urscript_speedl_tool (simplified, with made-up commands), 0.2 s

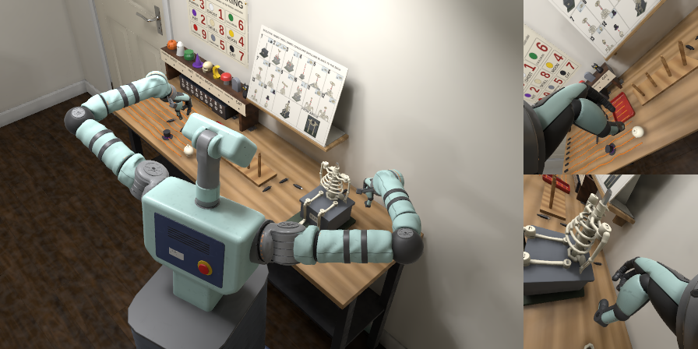R 361 1239 1212, -13 99 1, 4 0 100, 25, tips 13 13 91, 13 65 91, 5 37 63. L -277 1143 1548, 1 100 0, -64 0 -77, 12, tips 12 -22 105, 13 -57 105, 6 -36 63. Base. Camera 1409, 1 68 73, 100 -1 0

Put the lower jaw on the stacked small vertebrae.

right: speedl(in_tool([-0.052, -0.020, 0.049, 0.09, -0.03, -0.70]), a=5)
right: rq_move(175)
right: set_thumb([0.000, 0.000, 0.000])
right: set_index([0.000, 0.000, 0.000])
right: set_middle([0.000, 0.000, 0.000])
left: speedl(in_tool([0.000, 0.000, 0.000, 0.00, 0.00, 0.00]), a=5)
left: rq_move(219)
left: set_thumb([0.000, 0.000, 0.000])
left: set_index([0.000, 0.000, 0.000])
left: set_middle([0.000, 0.000, 0.000])
set_base([0.000, 0.000, 0.00])
